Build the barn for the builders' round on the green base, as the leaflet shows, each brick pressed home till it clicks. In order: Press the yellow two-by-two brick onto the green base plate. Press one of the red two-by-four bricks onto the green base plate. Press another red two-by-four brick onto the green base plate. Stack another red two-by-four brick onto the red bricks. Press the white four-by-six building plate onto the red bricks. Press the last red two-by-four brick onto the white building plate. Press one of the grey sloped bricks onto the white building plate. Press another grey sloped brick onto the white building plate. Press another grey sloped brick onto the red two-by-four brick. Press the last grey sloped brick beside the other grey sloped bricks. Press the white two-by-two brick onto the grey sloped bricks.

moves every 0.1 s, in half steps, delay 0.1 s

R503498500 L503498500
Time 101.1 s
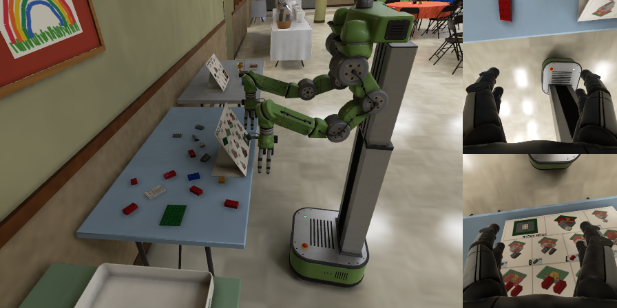C533 R520680613500600500477500403126t518426647i518574647m482574647r482426647e596633607 L531680509500600500523500597126t518574647i518426647m482426647r482574647e605641509

R510498513500504500500
R523496532500508500500
R539494554500516500500 L502500501
R549492573500524500500
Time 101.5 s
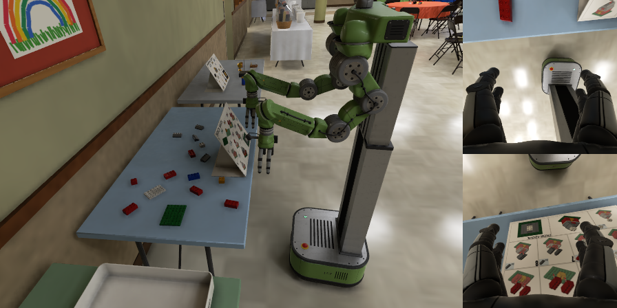C533 R523679618500600500472500404126t518426647i518574647m482574647r482426647e597633608 L531680509500600500523500597126t518574647i518426647m482426647r482574647e605641509

R557492586500530500500
R563492594500536500500
R567490599501542498500
R568490601501544498500
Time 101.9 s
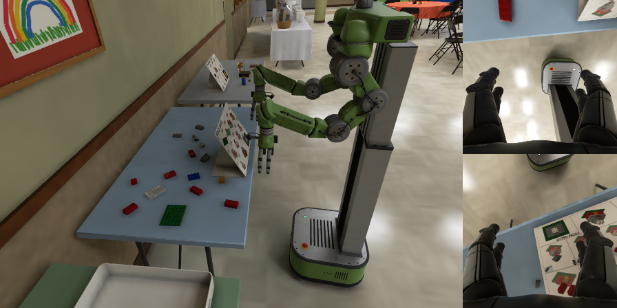C533 R536677637499600499450499414126t518426647i518574647m482574647r482426647e606634612 L531680509500600500523500597126t518574647i518426647m482426647r482574647e604641509

R571490597501546498500
R572490596501546498500
R573490594501546498500
R576488594501546498500
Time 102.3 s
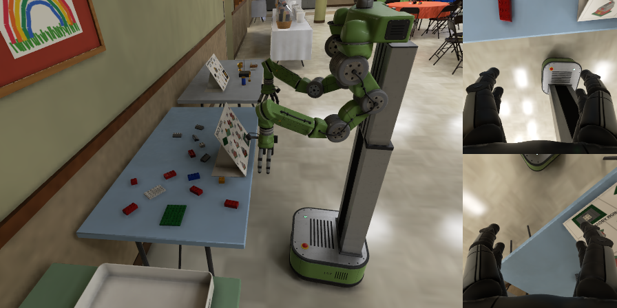C533 R551675659499600499423499436126t518426647i518574647m482574647r482426647e612634616 L531680509500600500523500597126t518574647i518426647m482426647r482574647e604641509

R577490592501544498500e513490523
R575490588501542498500e510488526
R572490580501536498500e506490528
R563492571501528498500e504494527
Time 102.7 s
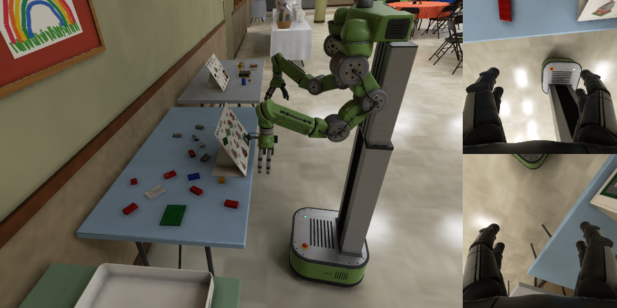C533 R567673678499600499407499464126t518426647i518574647m482574647r482426647e615632621 L531680509500600500523500597126t518574647i518426647m482426647r482574647e604640509

R551492558502520497500e503494525
R541492545502514497500e501494521
R529494528501508498500e503496512
Re502500504
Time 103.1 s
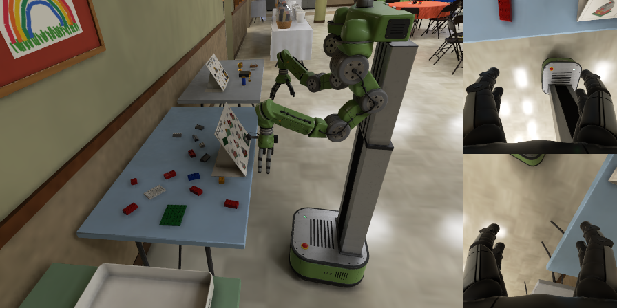C533 R578672690500600499403500477126t518426647i518574647m482574647r482426647e616631627 L531680509500600500523500597126t518574647i518426647m482426647r482574647e604640509

hold
R501498498
hold
hold
Le496510499
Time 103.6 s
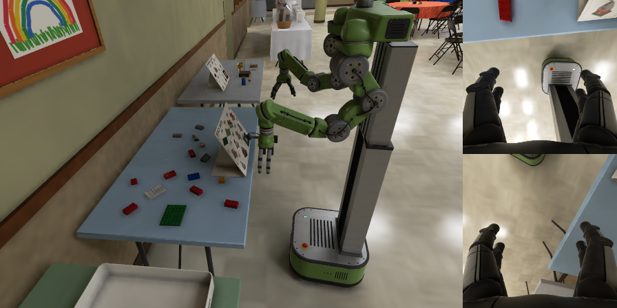C533 R578672691500600500403500478126t518426647i518574647m482574647r482426647e616631628 L531680509500600500523500597126t518574647i518426647m482426647r482574647e604640509

Re500502500 Le494518501
hold
hold
R501498498
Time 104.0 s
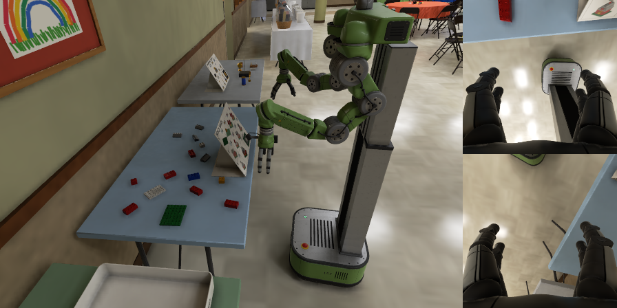C533 R578672691500600500403500478126t518426647i518574647m482574647r482426647e616631628 L531680509500600500523500597126t518574647i518426647m482426647r482574647e604643509

hold
hold
B501500501
B506498506
B514495514
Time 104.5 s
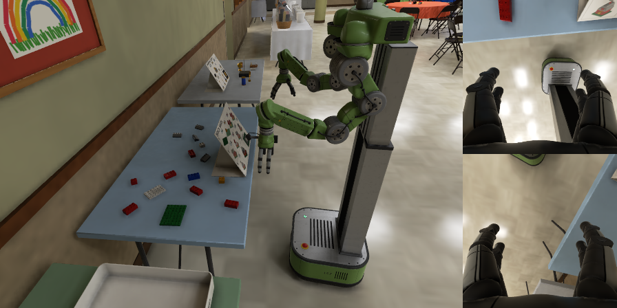C533 R578672691500600500403500477126t518426647i518574647m482574647r482426647e616631628 L531679509500600500523500597126t518574647i518426647m482426647r482574647e604643509

B522492522
R495504503500502500500 B530489529
R492504504 B537487535
B544486541
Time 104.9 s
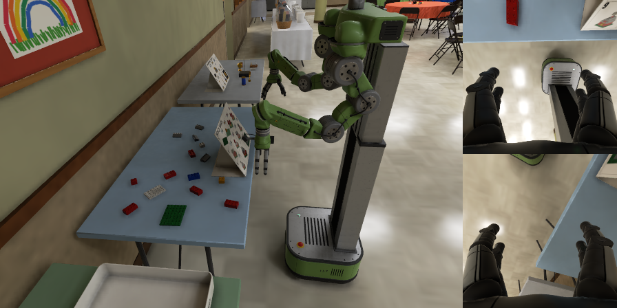C533 R559672692500600500404500471126t518426647i518574647m482574647r482426647e603631631 L525679507500600500516500599126t518574647i518426647m482426647r482574647e598643512

B548484546
B552483551
B555483554
B558482555
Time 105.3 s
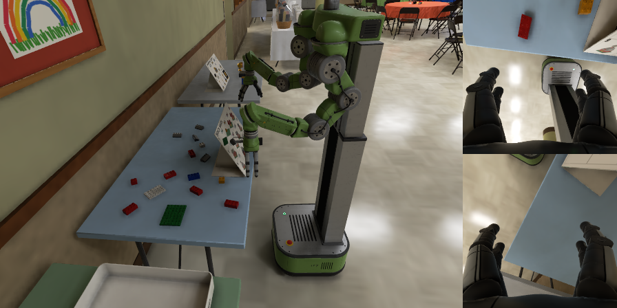C533 R518672691500600500410500457126t518426647i518574647m482574647r482426647e573631637 L512679503500600500501500600126t518574647i518426647m482426647r482574647e585643518

B559481556
B558482556
B557482555
B554483552
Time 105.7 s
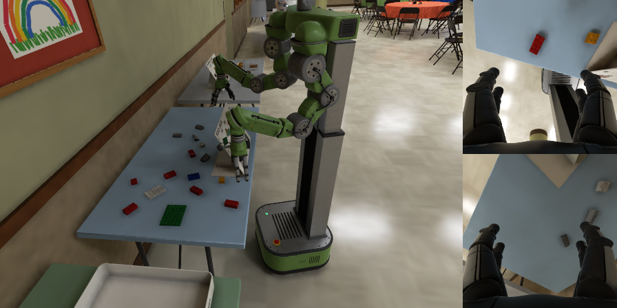C533 R472672681500600500418500442126t518426647i518574647m482574647r482426647e536631637 L499680495500600500484500599126t518574647i518426647m482426647r482574647e568643522

B549484547
B543486542
B538487537
B531490530
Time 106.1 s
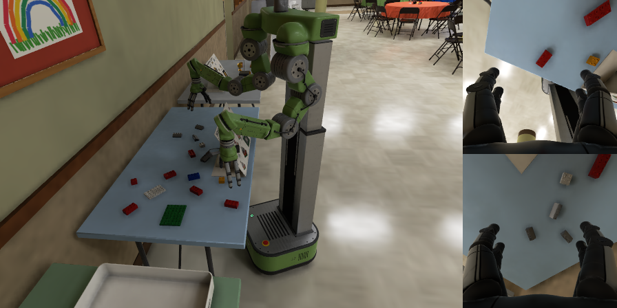C533 R436672667500600500427500431126t518426647i518574647m482574647r482426647e505631633 L489680487500600500470500595126t518574647i518426647m482426647r482574647e553643524

B523492523
B515494515
B507497507
hold
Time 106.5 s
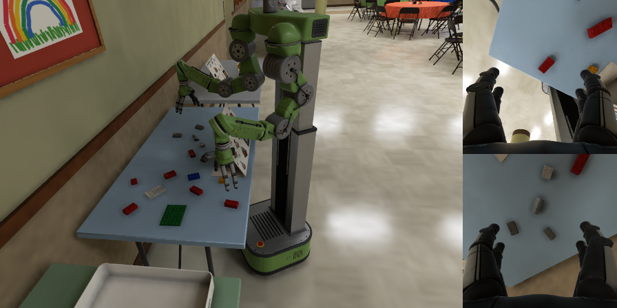C533 R421672660500600500432500427126t518426647i518574647m482574647r482426647e489631629 L485680483500600500464500593126t518574647i518426647m482426647r482574647e546643524

hold
hold
hold
hold
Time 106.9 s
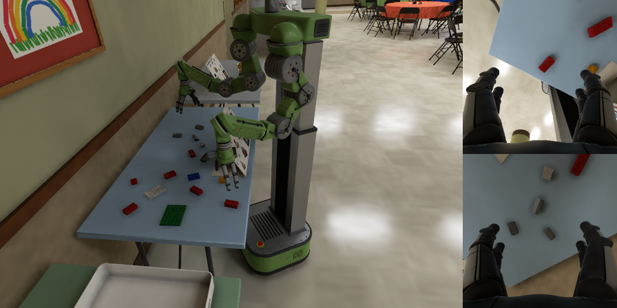C533 R422672660500600500432500427126t518426647i518574647m482574647r482426647e489631629 L486679483500600500464500593126t518574647i518426647m482426647r482574647e546643524

hold
hold
hold
hold
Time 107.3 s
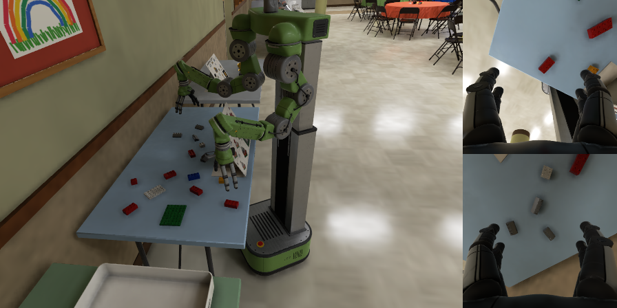C533 R421672660500600500432500427126t518426647i518574647m482574647r482426647e488631629 L485680483500600500464500593126t518574647i518426647m482426647r482574647e546643523

L484506488500496500500t500499500i500501500m500501500r500499500
L463518476500490500500t500493500i500507500m500507500r500493500e465502477
L444530471500486500500t500488500i500512500m500512500r500488500e456500472
L433540478499480502500t500489500i500511500m500511500r500489500e453502473
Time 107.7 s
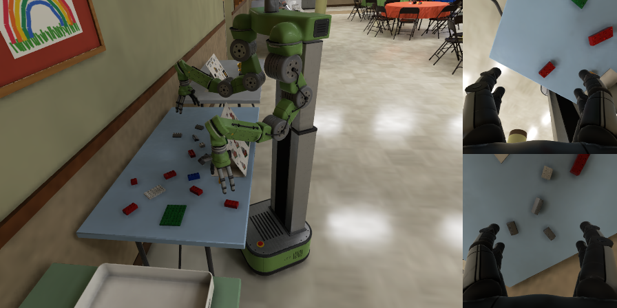C533 R422672660500600500432500427126t518426647i518574647m482574647r482426647e488631629 L480682480501600500460500591122t518569647i518431647m482431647r482569647e542643521

L437552511499472502500t500491500i500511500m500511500r500489500
L450560550500468503500t500494500i500511500m500511500r500489500
L476556581499466504500t500496500i500511500m500511500r500489500
L497548600498464503500t500495500i500511500m500511500r500489500
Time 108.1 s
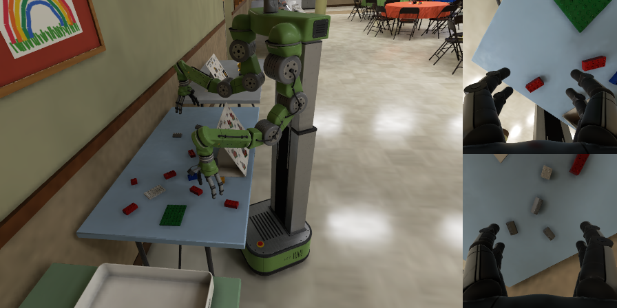C533 R421672659500600500432500427126t518426647i518574647m482574647r482426647e488631629 L467694485501600501441500581096t518557647i518446647m482446647r482554647e534646518

L508544606499466502500t500493500i500511500m500511500r500489500
L509544604502466501500t500492500i500511500m500511500r500489500
L508542596503470502500t500491500i500512500m500512500r500489500
L507540585502474501500t500491500i500512500m500512500r500488500
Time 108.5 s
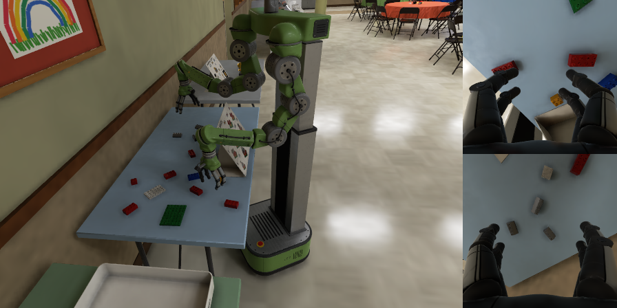C533 R422672660500600500432500427126t518426647i518574647m482574647r482426647e489631629 L468704508501600499422501563074t518549647i518459647m482459647r482541647e541653523

L507536572502480501500t500491500i500505500m500505500r500495500
L507530559502484501500t500492500i500505500m500505500r500495500
L508526542502490501500t500489500r500496500
L504520527502494501500t500497500i500507499m500507499r500493499
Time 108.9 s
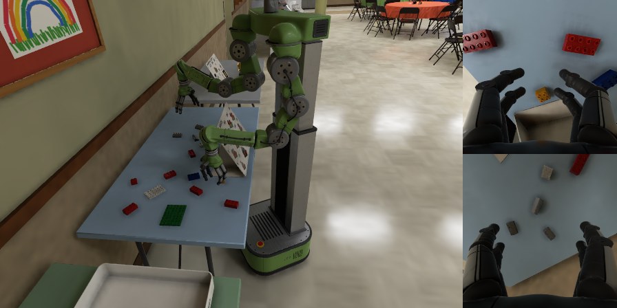C533 R421672660500600500432500427126t518426647i518574647m482574647r482426647e488631629 L468712523500600499414501551054t518537647i518468647m482468647r482533647e545655525

L504512511502496501500t500489497i500519495m500519495r500481495
L503504502t500497500i500501500m500501500r500500499
Lt500498500i500495501m500495501r500505501
hold
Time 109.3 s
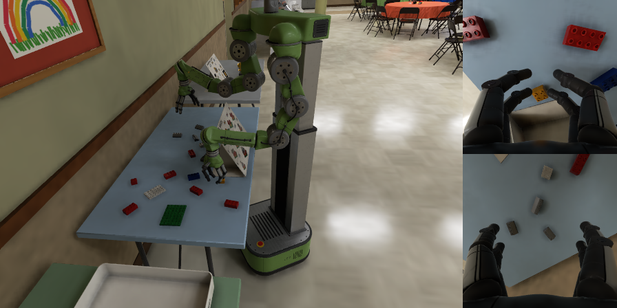C533 R421672660500600500432500427126t518426647i518574647m482574647r482426647e488631629 L469714525500600500413500549036t518529646i518477645m482477645r482524645e546656525

hold
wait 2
L504498498
hold
hold
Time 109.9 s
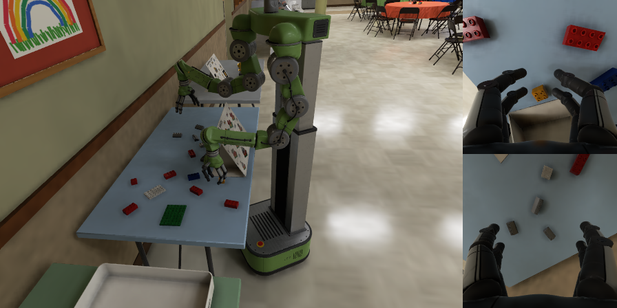C533 R421672660500600500432500427126t518426647i518574647m482574647r482426647e488631629 L469714525500600500413500549043t518530646i518471646m482471646r482529646e546656525

hold
Lt500519500i500486501m500506502r500494502
hold
Li500487501m500506502r500494502
Li500490499m500508500r500492500
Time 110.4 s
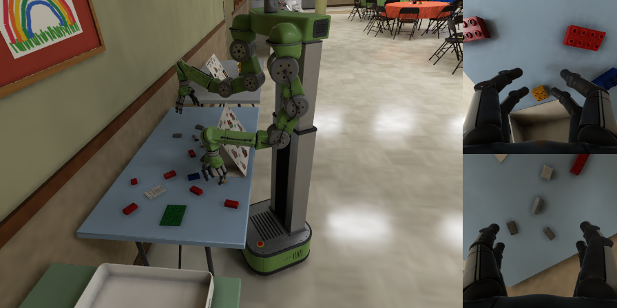C533 R421672660500600500432500427126t518426647i518574647m482574647r482426647e488631629 L469714525500600500413500549068t518544647i518461648m482474648r482526648e546656525

Lm500509499r500491499
Lm500510499r500490499
Lm500509499r500491499
Lm500508499r500491499
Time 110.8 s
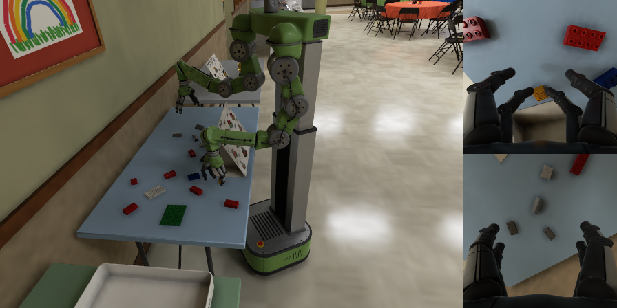C533 R421672660500600500432500427126t518426647i518574647m482574647r482426647e488631629 L469714525500600500413500549081t518549646i518452647m482484648r482517648e546656525

Lm500506499r500494499
hold
hold
L507500511507500498500
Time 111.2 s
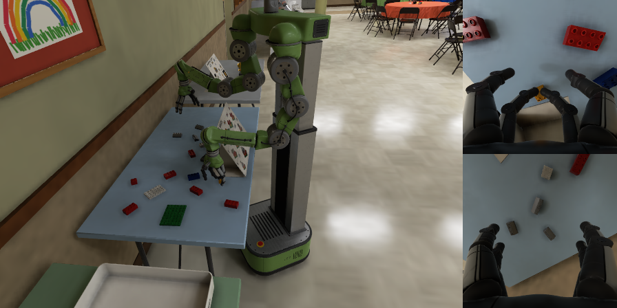C533 R421672660500600500432500427126t518426647i518574647m482574647r482426647e488631629 L469714525500600500413500549082t518549646i518451647m482492647r482508647e546656525

L514502521513500493500
L517502527519500489500
L517502527520500488500
L514502524517500491500
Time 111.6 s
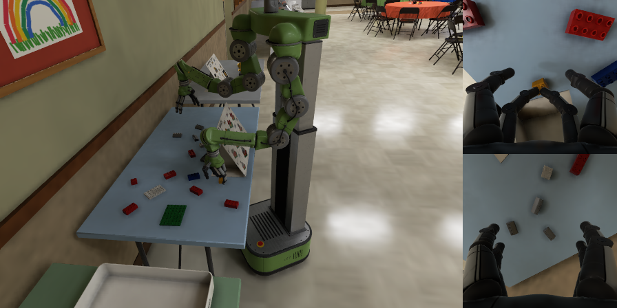C533 R421672660500600500432500427126t518426647i518574647m482574647r482426647e488631629 L471714528504600506413500549082t518549646i518451647m482492647r482508647e546656525

L511502519512500494500
L508500509
hold
L503500500
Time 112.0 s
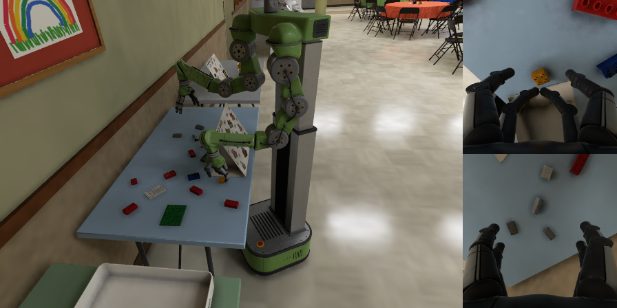C533 R421672660500600500432500427126t518426647i518574647m482574647r482426647e488631629 L473715533510598517413500549082t518549646i518451647m482492647r482508647e545656525

L503500500
L502502501
L502520504
L502536507
L502532504
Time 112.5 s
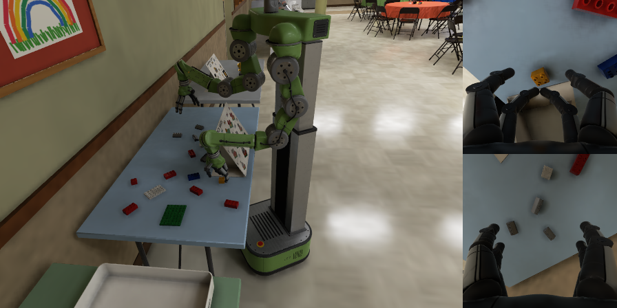C533 R421672660500600500432500427126t518426647i518574647m482574647r482426647e488631629 L474717534510598517413500549082t518549646i518451647m482492647r482508647e545656525

L501520498
L497508488495500503500
L492504475489500507500m500499500r500502500
L485502468484500510500m500497501r500503501
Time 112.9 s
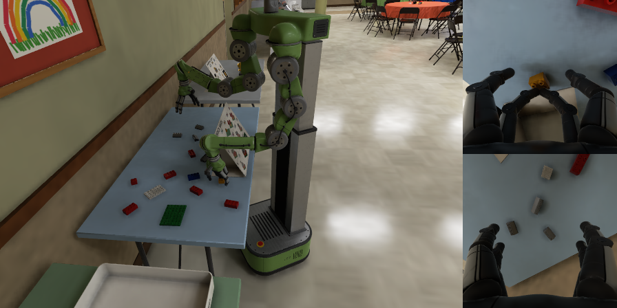C533 R422672660500600500432500427126t518426647i518574647m482574647r482426647e488631629 L473722534509598516413500549082t518549646i518451647m482493646r482507646e544657525

L483500461478500511500m500495502r500502501
L485500465481500511500
L488500470487500507500m500494503r500504503
L495494481492500504500m500494503
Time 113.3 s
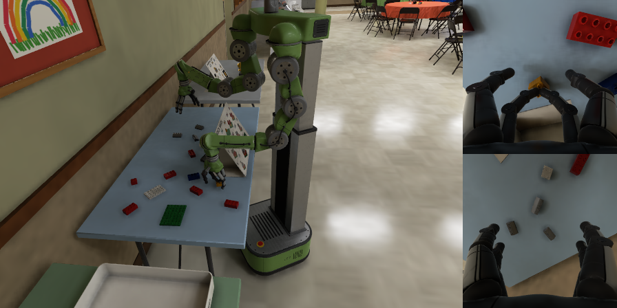C533 R421672660500600500432500427126t518426647i518574647m482574647r482426647e488631629 L469721526502600504413500549082t518549646i518451647m482493646r482507646e545657525

L501486496r500504502
L508476512m500502499r500500499
L515476520m500504498r500498498
L512484514
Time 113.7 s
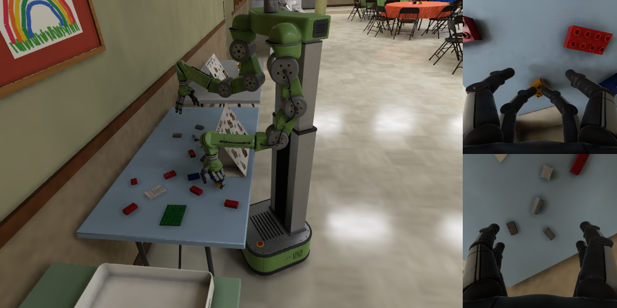C533 R421672660500600500432500427126t518426647i518574647m482574647r482426647e488631629 L468718525500600500413500549082t518549646i518451647m482488648r482511648e545657525

L505494504
Lr500499500
Lm500501500
hold
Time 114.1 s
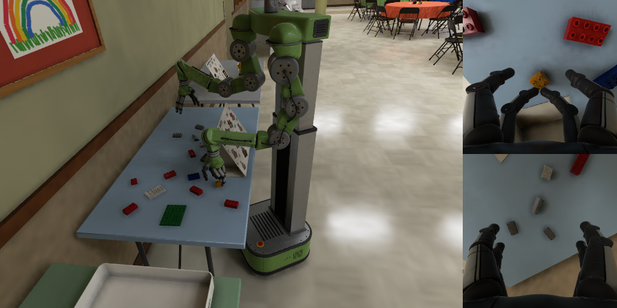C533 R422672660500600500432500427126t518426647i518574647m482574647r482426647e488631629 L469716527500600500413500549082t518549646i518451647m482491647r482509646e546657525

hold
L500498503500468500500
L499498504500436500500
L499498504500426500500
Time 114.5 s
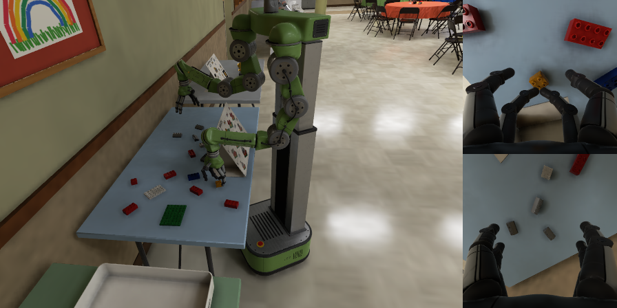C533 R421672660500600500432500427126t518426647i518574647m482574647r482426647e488631629 L469716527500600500409500540082t518549646i518451647m482492647r482508647e546657525

L499498504500426500500
L499498504500428500500
L499500504500426500500
L499500504500426500500
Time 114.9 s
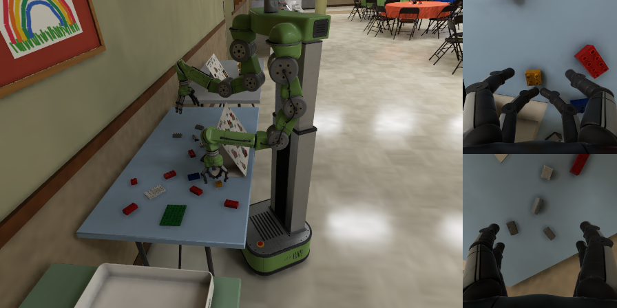C533 R421672660500600500432500427126t518426647i518574647m482574647r482426647e488631629 L468716528500600500401500485082t518549646i518451647m482492647r482508647e546658525

L500500503500426500500
L499500502500426500500
L499500502500426500500
L500502503500426500500
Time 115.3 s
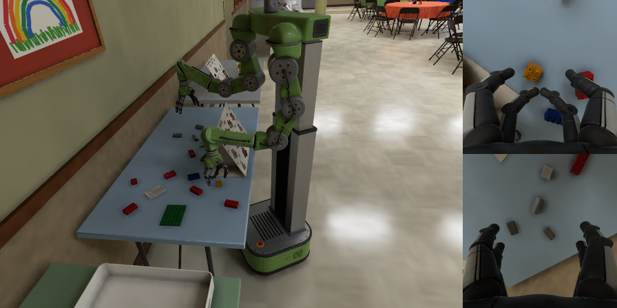C533 R421672660500600500432500427126t518426647i518574647m482574647r482426647e488631629 L468716529500600500425500434082t518549646i518451647m482492647r482508647e545658525

L500502503500426500500
L500504500500428500500
L500504500500426500500
L503506500500426500500
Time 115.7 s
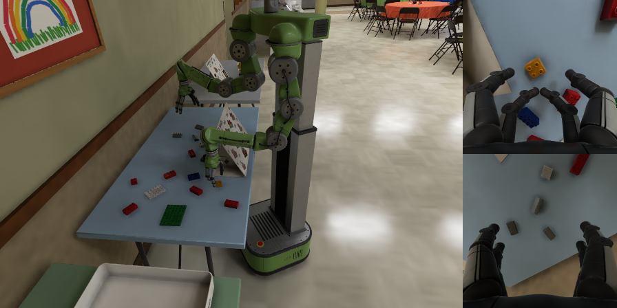C533 R421672660500600500432500427126t518426647i518574647m482574647r482426647e488631629 L467717530500600500472500404082t518549646i518451647m482492647r482508647e544659525

L503504500500432500500
L503502500500458500500
hold
L501500498502498501500
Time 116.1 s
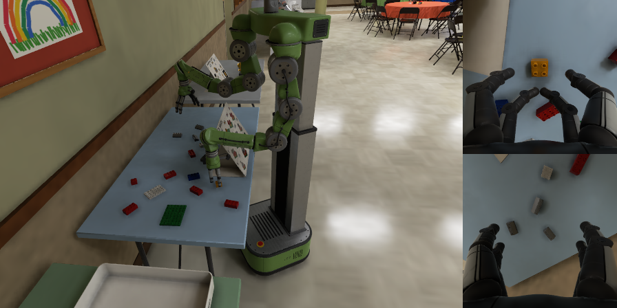C533 R421672660500600500432500427126t518426647i518574647m482574647r482426647e488631629 L467718530500600500518500402082t518549646i518451647m482492647r482508647e544660525

hold
L503500500500500500500
Lt500496500i500503500m500503500r500497500
L501512498t500494500i500505500m500504500r500496500
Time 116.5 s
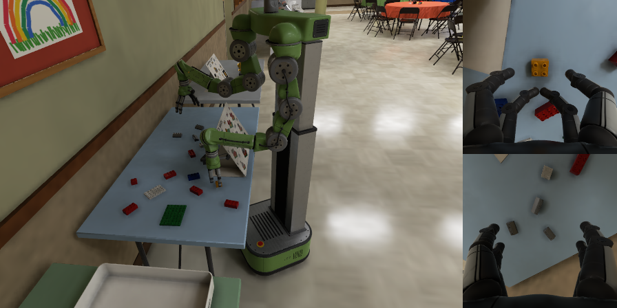C533 R421672660500600500432500427126t518426647i518574647m482574647r482426647e488631629 L467718530500600500519500402082t518549646i518451647m482492647r482508647e544660525

L502524497t500494500i500505500
L502526497t500495500i500505500
L501522498t500495500i500505500
L503512500t500495500i500505500
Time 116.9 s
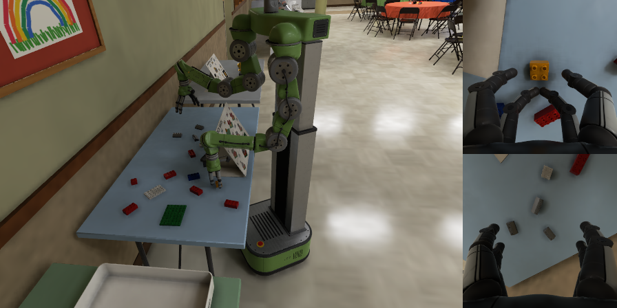C533 R421672660500600500432500427126t518426647i518574647m482574647r482426647e488631629 L467722529500600500519500402070t518542646i518456647m482493648r482507647e544660525

Lt500495500i500505500
Lt500495500i500505500
Lt500495500i500505500
Lt500495500i500505500
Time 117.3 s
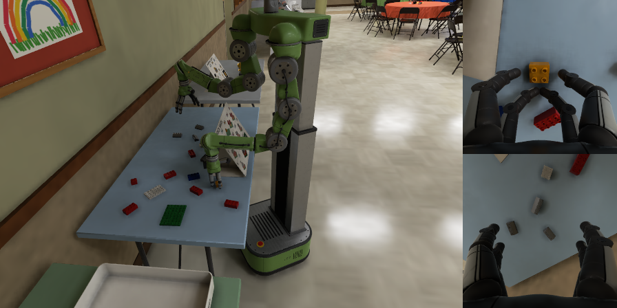C533 R421672660500600500432500427126t518426647i518574647m482574647r482426647e488631629 L467724530500600500519500402058t518536646i518462647m482493648r482507648e545660525

Lt500495500i500505500
Lt500495500i500505500
Lt500495500i500505500
Lt500495500i500505500
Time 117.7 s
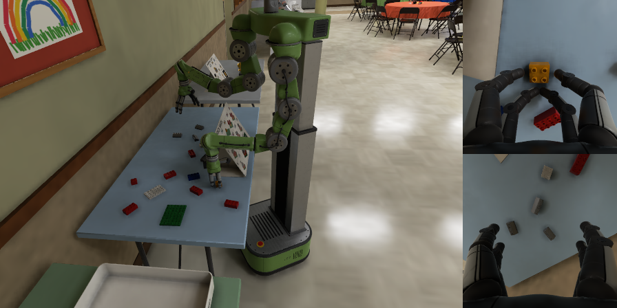C533 R421672660500600500432500427126t518426647i518574647m482574647r482426647e488631629 L467724530500600500519500402046t518530647i518468647m482493648r482507648e545660525

Lt500495500i500505500
Lt500495500i500505500
Lt500495500i500505500
Lt500495500i500505500
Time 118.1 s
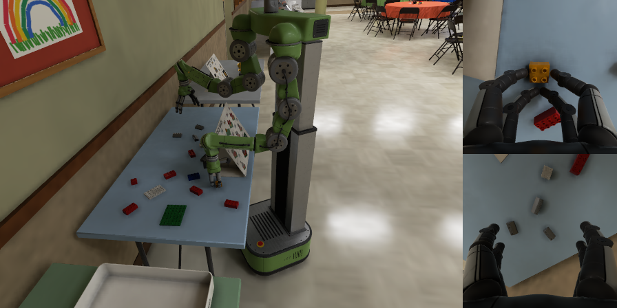C533 R421672660500600500432500427126t518426647i518574647m482574647r482426647e488631629 L467724530500600500519500402034t518523647i518474647m482493648r482507648e545660525

Lt500495500i500505500
Lt500495498i500508497m500510495r500490495
Lt500486494i500522492m500523487r500477488
Lt500478489i500533484m500534478r500467478
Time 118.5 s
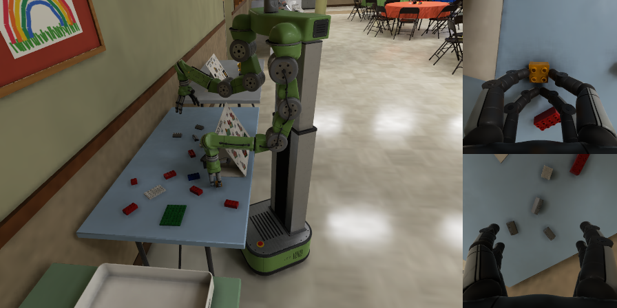C533 R421672660500600500432500427126t518426647i518574647m482574647r482426647e488631629 L467724530500600500519500402027t518520647i518477647m482494647r482506647e545660525

Lt500476488i500535483m500535476r500465476
Lm500535476
Lt500477489
L501496498
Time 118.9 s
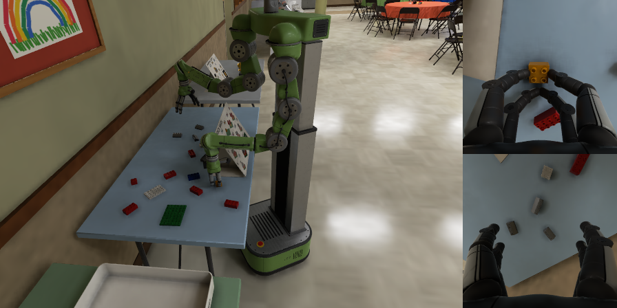C533 R421672660500600500432500427126t518426647i518574647m482574647r482426647e488631629 L467724530500600500519500402025t518518646i518477646m482495647r482505646e545660525

L500482497
L497464495500506500500
L482458478500526500500
L465460457500544500500
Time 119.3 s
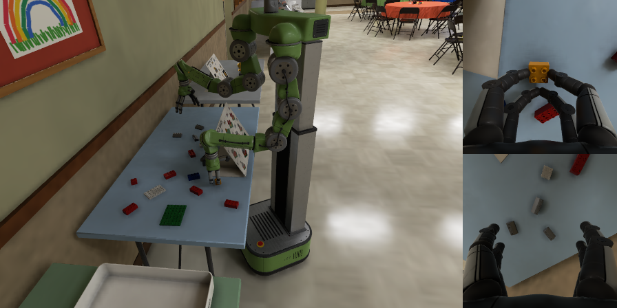C533 R421672660500600500432500427126t518426647i518574647m482574647r482426647e488631629 L466719528500600500514500401025t518518646i518477646m482495647r482505646e544660525

L451472443500560500500
L443486437500570500500
L443496437497576500500
L446500439499576502500
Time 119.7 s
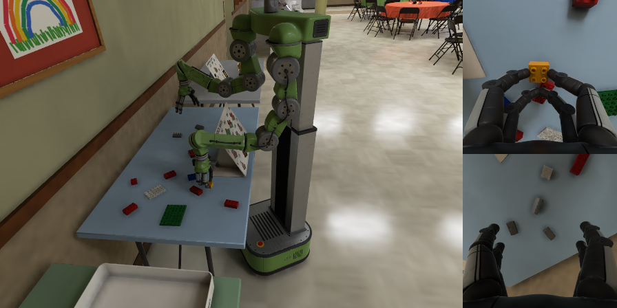C533 R421672660500600500432500427126t518426647i518574647m482574647r482426647e488631629 L455714516500600501468501405025t518518646i518477646m482495647r482505646e533658524

L449502442499576502500
L449502442499576502500
L449504442499576502500
L448504440499574502500
